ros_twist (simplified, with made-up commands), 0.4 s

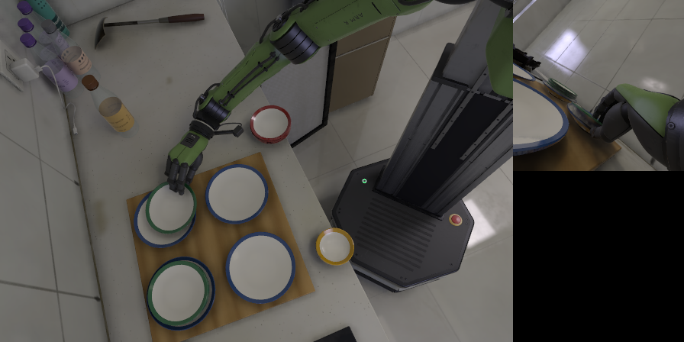R 411 -566 447, 72 1 -69, 69 1 72, 12, tips 15 33 125, 24 60 125, 6 59 126, -10 40 66. Base. Camera 570 -157 1254, -31 -29 -90, -48 87 -11

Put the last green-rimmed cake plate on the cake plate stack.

twist: {linear: {x: 0.000, y: 0.000, z: 0.000}, angular: {x: 0.00, y: 0.00, z: 0.00}}
gripper: {position: 0.000}
thumb: {thumb_x: 0.000, thumb_y: 0.016, thumb_z: 0.000}
index: {index_x: 0.000, index_y: -0.018, index_z: 0.000}
middle: {middle_x: 0.000, middle_y: -0.017, middle_z: 0.000}
ring: {ring_x: 0.000, ring_y: 0.000, ring_z: 0.000}
cmd_vel: {linear: {x: 0.000, y: 0.000}, angular: {z: 0.000}}
